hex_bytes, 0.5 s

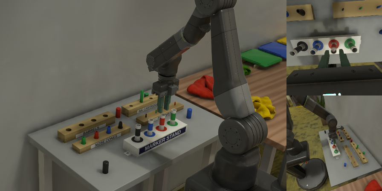R 147 828 1566, 0 100 0, 69 0 72, 28. Base. Camera 960, 4 44 90, 100 -8 0

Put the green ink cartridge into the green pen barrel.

CFEA797AB800800800BE7800800800
